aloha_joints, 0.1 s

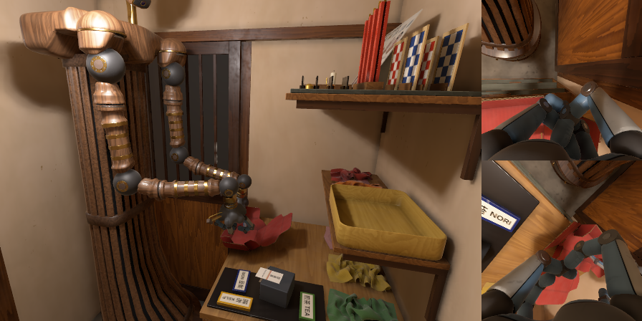R joints -17 -1 3 95 19 -90 -76, 515 -34 977, -1 34 -94, -2 94 34, 97, tips 0 24 144, 20 0 136, 0 140 160, -31 0 136. L joints -9 -4 8 83 -14 -98 -39, 407 311 877, -30 26 -92, -70 59 40, 118, tips 0 -2 94, -16 -3 87, 0 -140 161, 24 1 134. Torso joints 725. Base. Camera 815 -1073 1624, -25 93 -26, 97 26 2
[-0.160, -0.066, 0.139, 1.451, -0.250, -1.702, -0.676, 0.60, 0.000, -0.002, 0.094, -0.016, -0.003, 0.087, 0.000, -0.140, 0.161, 0.024, 0.001, 0.134, -0.305, -0.014, 0.053, 1.660, 0.338, -1.567, -1.331, 0.49, 0.000, 0.024, 0.144, 0.020, 0.000, 0.136, 0.000, 0.140, 0.160, -0.031, 0.000, 0.136, 0.725, 0.000, 0.000, 0.000]

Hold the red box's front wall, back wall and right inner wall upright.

[-0.166, -0.040, 0.134, 1.396, -0.283, -1.726, -0.662, 0.66, 0.000, 0.011, 0.165, 0.012, -0.002, 0.027, -0.001, -0.138, 0.162, 0.027, 0.000, 0.125, -0.305, -0.014, 0.052, 1.660, 0.337, -1.568, -1.330, 0.57, 0.000, 0.006, 0.165, 0.027, 0.000, 0.143, -0.001, 0.140, 0.160, -0.038, 0.000, 0.142, 0.724, 0.000, 0.000, 0.000]
